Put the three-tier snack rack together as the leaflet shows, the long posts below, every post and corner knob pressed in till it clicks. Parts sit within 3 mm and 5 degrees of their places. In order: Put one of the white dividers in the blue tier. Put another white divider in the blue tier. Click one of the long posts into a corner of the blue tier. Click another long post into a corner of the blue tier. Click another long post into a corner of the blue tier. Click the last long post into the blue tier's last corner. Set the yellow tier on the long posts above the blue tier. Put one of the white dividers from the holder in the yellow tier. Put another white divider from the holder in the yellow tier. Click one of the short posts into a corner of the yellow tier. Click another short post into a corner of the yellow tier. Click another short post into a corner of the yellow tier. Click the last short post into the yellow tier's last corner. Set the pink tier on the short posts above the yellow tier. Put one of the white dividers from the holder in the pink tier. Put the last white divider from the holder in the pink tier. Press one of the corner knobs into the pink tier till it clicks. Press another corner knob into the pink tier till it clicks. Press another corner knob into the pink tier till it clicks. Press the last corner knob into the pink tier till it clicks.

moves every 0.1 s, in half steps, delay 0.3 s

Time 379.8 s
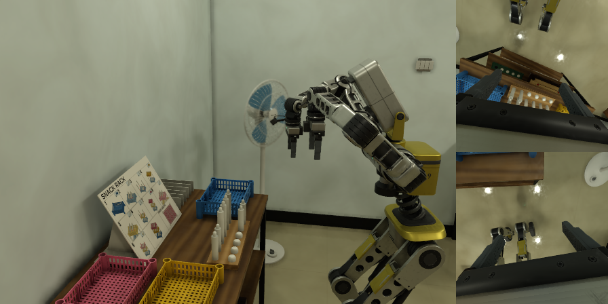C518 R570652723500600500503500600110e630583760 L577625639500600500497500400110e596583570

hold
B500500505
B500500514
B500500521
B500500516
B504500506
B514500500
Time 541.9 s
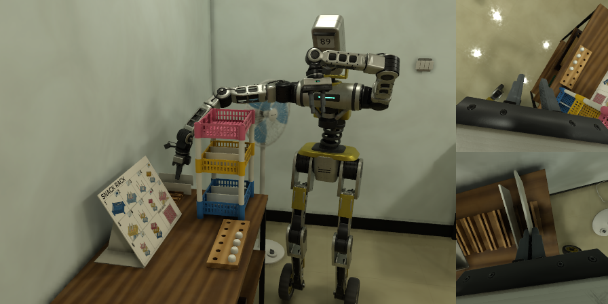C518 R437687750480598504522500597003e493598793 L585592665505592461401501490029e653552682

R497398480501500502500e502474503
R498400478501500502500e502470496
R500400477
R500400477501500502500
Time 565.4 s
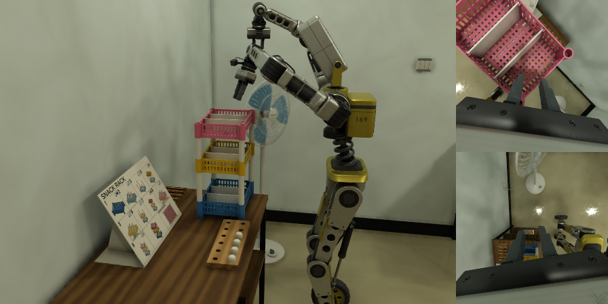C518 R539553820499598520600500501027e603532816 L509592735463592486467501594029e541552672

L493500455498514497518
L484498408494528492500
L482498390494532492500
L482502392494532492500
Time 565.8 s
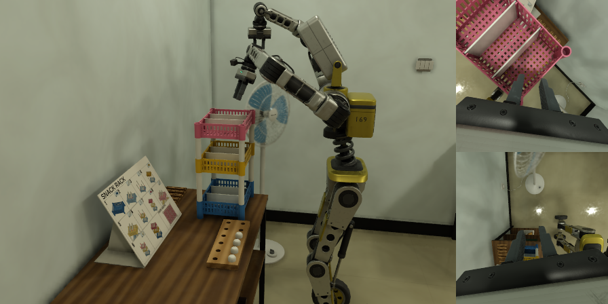C518 R539553820499598520600500501027e603532815 L508592734463592486469502595032e541553668

L483502397493532491500
L484502395493534491500
L485504393493534491500
L486506391493532491500
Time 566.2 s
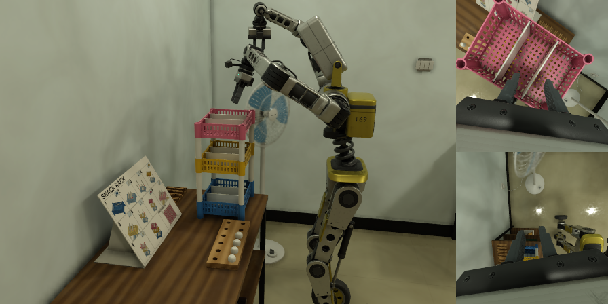C518 R539553820499598520600500501027e603532816 L504592710466594491493507599047e543558645

L489510395491532492500e538530425
L489514395492532493500
L490520396494532492500
L491530398493532491500
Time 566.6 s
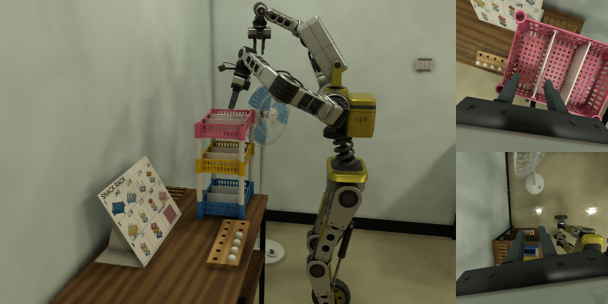C518 R539553820499598520600500501027e603532816 L501593686471595494519512597047e549565627

L493546404491534492500
L495560412491534492500
L497572421494532492500
L499580427494532492500
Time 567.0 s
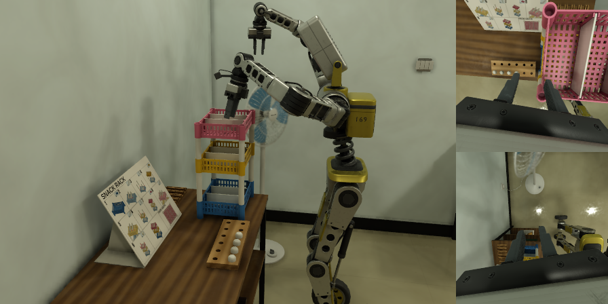C518 R539553820499598520600500501027e603532816 L499599663475597496543515589047e557575614

L502582430492532493500
L502584430492532493500
L503586432493534491500
L501586433493534491500
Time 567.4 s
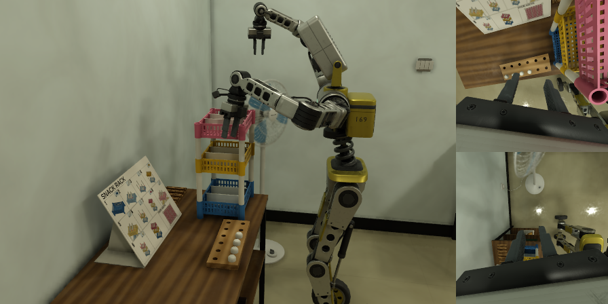C518 R539553820499598520600500501027e603532816 L498616646480598496565516574047e566584606

L502586435494532492500
L502586435494532492500
L502586435492532493500
L502586435492532493500
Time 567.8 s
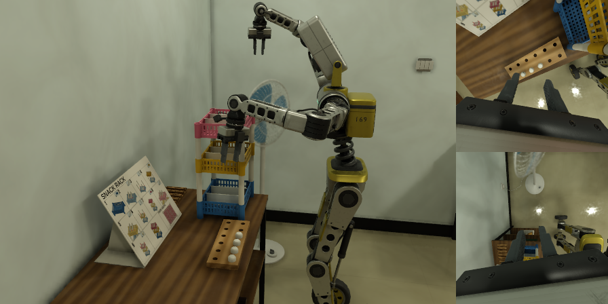C518 R539553820499598520600500501027e603532816 L499635631486599495583515555047e572590603

L502586435494534492500
L502586435494534492500e497506500
L504588436492532493500e488506504
L504588436492532493500e484508505
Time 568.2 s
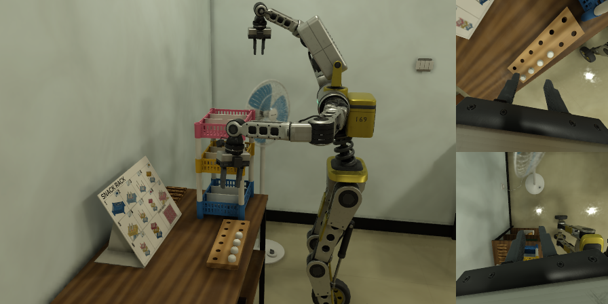C518 R539553820499598520600500501027e603532816 L499654616490599493594511532047e574594602

L504588436494532492500
L501586436494532492500
L501586436492534493500
L502580440492532493500
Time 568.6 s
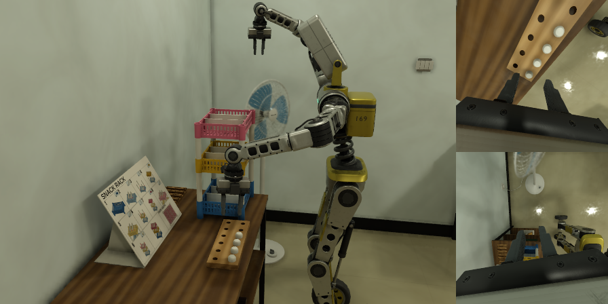C518 R539553820499598520600500501027e603532816 L500674602495599490600506507047e570596603

L502548463495518496500
L500516490
L500500500
L501498502500500500500
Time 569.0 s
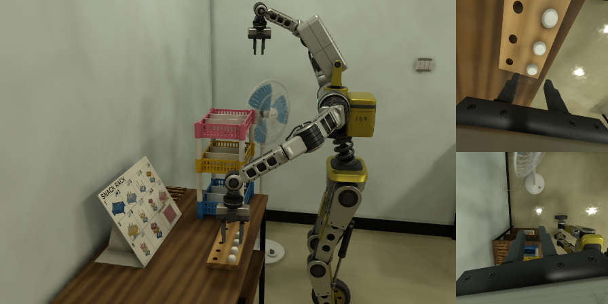C518 R539553820499598520600500501027e603532816 L500692588498599486599500484047e563602607

L500502500
L497520502
L496538505500502500500
L498544504
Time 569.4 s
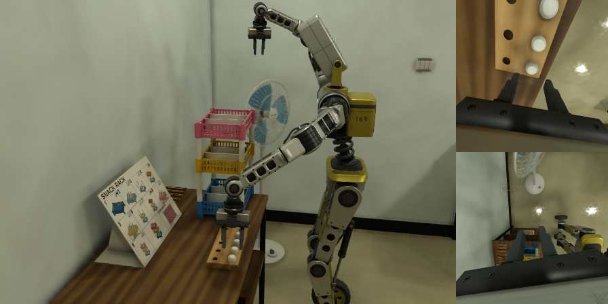C518 R539553820499598520600500501027e603532816 L500692588497599485599500483047e563602607

L498542501
L498530501
L500516500
hold
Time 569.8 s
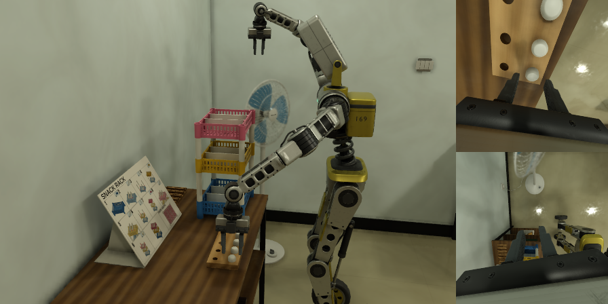C518 R539553820499598520600500501027e603532816 L500700589497599485598500482047e559607611

L500502500
L500500500500500500460
L500500500499500498460
L500500500500500500473
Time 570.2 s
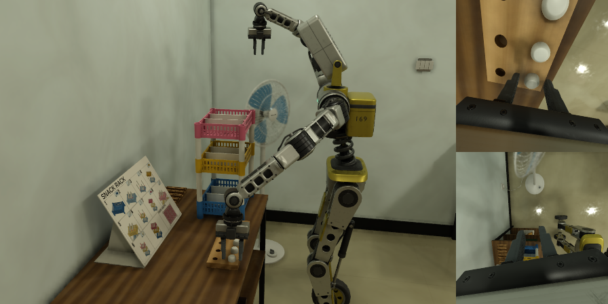C518 R539553820499598520600500501027e603532816 L500704589497599485598500482047e559608612

L500500500500500500500
L500494500
L498472501
L501446502
